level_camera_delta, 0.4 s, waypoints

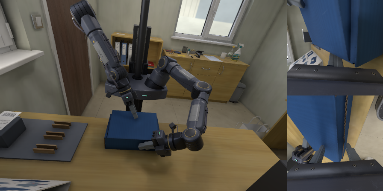R 14 457 547, 48 82 -31, -4 37 93, 60. L 55 512 393, -83 53 17, 52 85 -10, 0. Base. Camera 560, 7 53 85, 99 -12 0

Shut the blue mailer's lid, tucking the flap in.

R500508504517500500510 L500500500
